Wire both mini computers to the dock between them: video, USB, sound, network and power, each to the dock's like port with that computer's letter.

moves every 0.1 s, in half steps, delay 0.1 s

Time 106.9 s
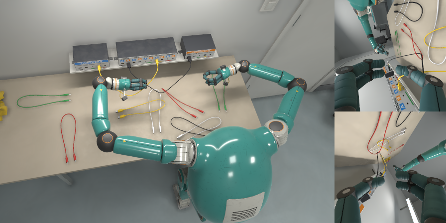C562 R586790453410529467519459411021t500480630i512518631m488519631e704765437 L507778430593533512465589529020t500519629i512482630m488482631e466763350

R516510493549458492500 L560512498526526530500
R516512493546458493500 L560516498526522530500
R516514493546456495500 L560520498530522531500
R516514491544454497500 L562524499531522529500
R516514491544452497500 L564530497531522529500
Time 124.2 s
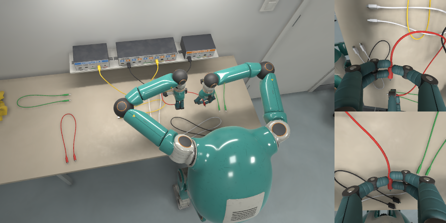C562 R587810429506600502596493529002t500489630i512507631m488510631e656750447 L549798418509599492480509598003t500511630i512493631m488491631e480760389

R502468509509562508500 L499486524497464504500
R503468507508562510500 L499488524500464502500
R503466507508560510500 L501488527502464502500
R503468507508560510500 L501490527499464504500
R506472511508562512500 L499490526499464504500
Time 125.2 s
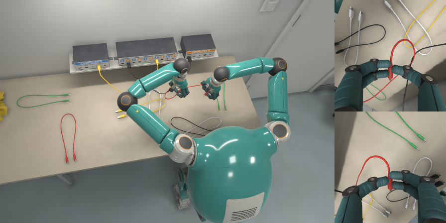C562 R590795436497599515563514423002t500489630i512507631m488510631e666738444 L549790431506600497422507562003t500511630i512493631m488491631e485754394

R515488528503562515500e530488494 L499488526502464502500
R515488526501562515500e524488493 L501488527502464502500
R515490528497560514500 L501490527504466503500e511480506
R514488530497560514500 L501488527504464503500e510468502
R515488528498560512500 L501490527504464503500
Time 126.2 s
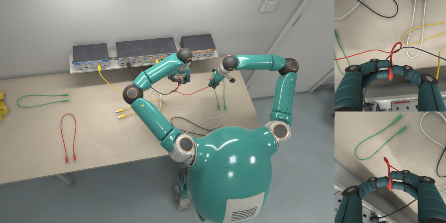C562 R598788452493598518446512417002t500489630i512507631m488510631e678734441 L549784447500600506400500495003t500511630i512493631m488491631e492745399

R515490528492562507500 L496496538504478501500e516482510
R513490527492560507500 L493504543502488500500
R512492529492560507500 L490510549
R511494533494558507500 L489512551
R505498544495546505500 L490510549
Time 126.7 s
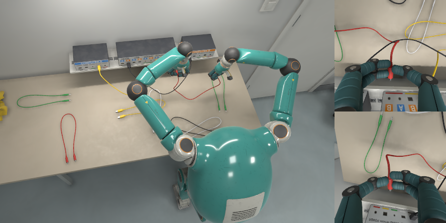C562 R602786460496599514408502460002t500489630i512507631m488510631e679734440 L547784459498600508402500481003t500511630i512493631m488491631e497744403

R498504557495532503500 L490510547
R490510569498516502500e472506508 L492508537
R484514574500506500500 L496506522
R487510561 L496502509502498500500
R492508537
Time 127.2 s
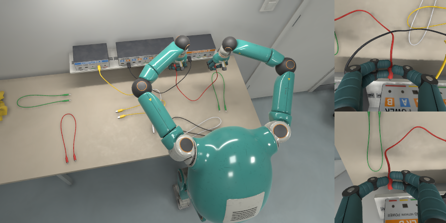C562 R600788475497599512402500480002t500489630i512507631m488510631e673735442 L545786468498600508402500481003t500511630i512493631m488491631e500745407

R496504518
hold
R500500500
hold
hold
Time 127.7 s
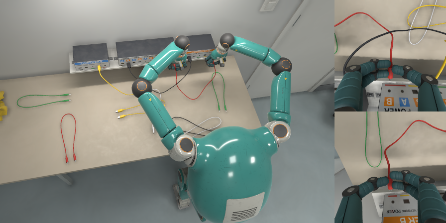C562 R599789480497599512402500481002t500489630i512507631m488510631e670737443 L545787469498600509402500481003t500511630i512493631m488491631e500745407

hold
hold
hold
hold
hold
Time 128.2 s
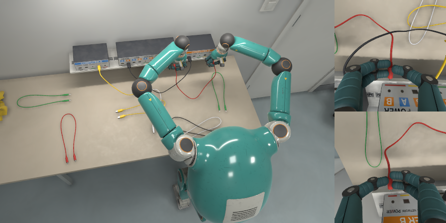C562 R599789480497599512402500480002t500489630i512507631m488510631e670737443 L545787469498600509402500481003t500511630i512493631m488491631e500745406

hold
hold
hold
hold
hold
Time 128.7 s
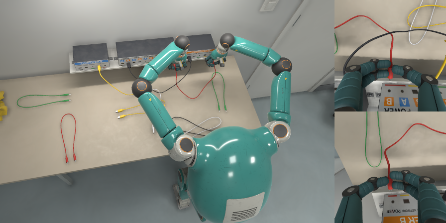C562 R599789480497599512402500480002t500489630i512507631m488510631e670737443 L545787469498600509402500481003t500511630i512493631m488491631e500745406

hold
hold
hold
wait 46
R499498506 L501498506498502500500
R495496513498498500500 L499496514496502499500
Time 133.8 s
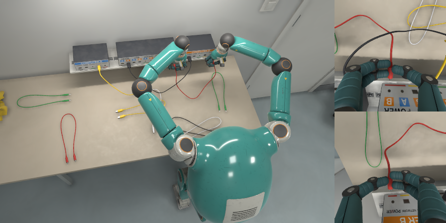C562 R599789481497599512402500480002t500489630i512507631m488510631e670737443 L545786469498600508402500481003t500511630i512493631m488491631e500745407

R492494519496496499500 L496496522494502499500
R491494525496496497500 L494496527494502499500
R493494525496498497500 L495496525
R494496521 L496498522498500500500
R494496519 L496500520
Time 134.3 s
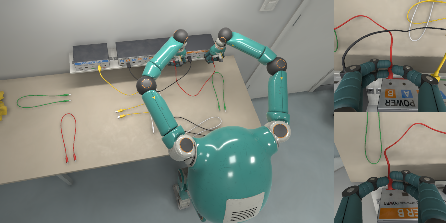C562 R597787486499600509402501478002t500489630i512507631m488510631e663738444 L544785475499600504402500482003t500511630i512493631m488491631e506745411

R496498520 L496500520
R497500514 L497498516
R498500510t500525478i500479485m500477484 L500498512
R498500508 L500500510
hold
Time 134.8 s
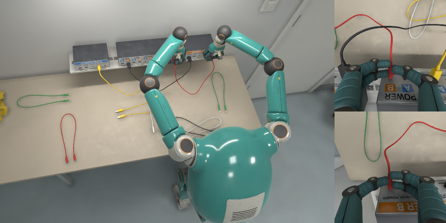C562 R597787489499600509402501478002t500489630i512507631m488510631e661738444 L543785478499600503402500482003t500511630i512493631m488491631e509745412

hold
hold
hold
hold
hold
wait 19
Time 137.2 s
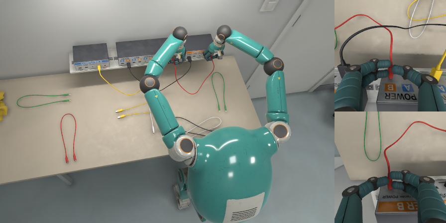C562 R597787490499600509402501478002t500488630i512507631m488509631e661738444 L543785478499600504402500482003t500511630i512493631m488491631e509745412

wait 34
R498500508 L500500510
R497500514 L499500516
R496500518 L496500518
R496500518 L496500518t500475478i500521485m500523484
R500500510 L500500510
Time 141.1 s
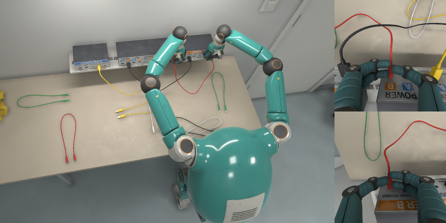C562 R596787490499600508402501478002t500488630i512507631m488509631e659739444 L543785479499600504402500482003t500511630i512493631m488491631e510745413

R501500506 L501500504
hold
hold
L499500504
R501500506 L500500502
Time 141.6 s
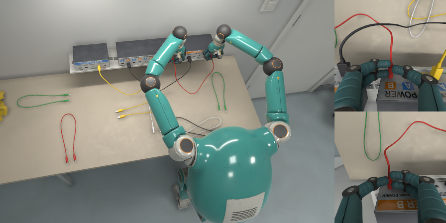C562 R596787490499600509402501478002t500488630i512507631m488509631e659738444 L543785479499600504402500482003t500511630i512493631m488491631e509745413

R501500504
R502500502 L502500500
R502500500 L502500498
hold
hold
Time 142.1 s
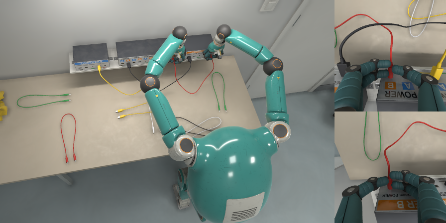C562 R596787490499600509402501478002t500488630i512507631m488509631e660738444 L543785479499600504402500482002t500511630i512493631m488491631e509745412

Rt500526479m500477484
Rt500519485i500486489m500483489 Lt500481485i500514490m500516489
R500500500t500505495i500500496m500497495 Lt500495494i500500496m500502496
Rt500494498i500510499m500507498 Lt500507500i500490500m500492499
Rt500491499i500512500m500509499 Lt500509500i500488500m500491499
Rt500491500i500511501m500510500 Lt500509501m500491501
Rt500496501i500505501m500505501 L500500500t500504500i500495501m500496501
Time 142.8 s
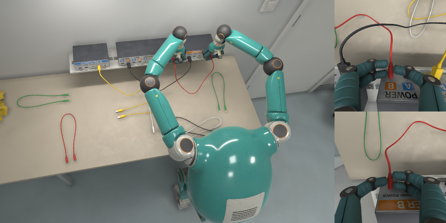C562 R597787490499600509402501478013t500484629i512514630m488514630e660738444 L543785479499600504402500482013t500516630i512486630m488486630e509745412

Ri500501500 Li500499500
Rm500499500 Lt500499500
Rm500499500 Lt500499500
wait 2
R500500498 L500500498
R502500492 L502500492
R503498484 L504498482
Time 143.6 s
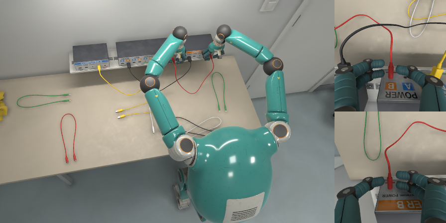C562 R596787490499600509402501478021t500480630i512519630m488518630e661738444 L543785478499600504402500482021t500519630i512481631m488481631e508745412

R506496471 L507496467
R511494459 L508492453
R511488447 L513484439
R513480437 L515474430e467480471
R515470428498498500500 L518464422500504500500e471458463
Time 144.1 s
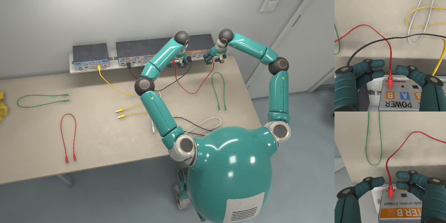C562 R599785479499600510402501478021t500480630i512519630m488518630e669735443 L546783466499600504402500482021t500519630i512481631m488482631e500743406

R516464422498496500500 L521464419500508502500e475460464
R516472432498488500500 L523478431505520505500e481476474
R515488446498476498500 L525496450509534508500
R512508462498462498500 L528512465510548510500
R511522476498450498500 L528522475512556511500
